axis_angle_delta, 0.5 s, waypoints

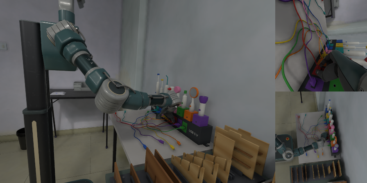R 638 -175 55, 65 7 -76, -13 99 -1, 2, tips 19 35 124, 16 59 126, 7 45 63, -10 43 56, -22 42 51. Base. Camera 154 -820 355, 35 92 -17, 94 -34 6

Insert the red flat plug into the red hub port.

position: 1.4 -0.3 0.2; rotation: 0.03 -0.72 0.69 0.7; gripper: 0.0; thumb: 0.0 2.5 -1.0; index: 0.6 -2.7 -1.2; middle: 0.0 0.0 0.1; ring: 0.0 0.0 0.0; little: 0.1 0.0 0.1
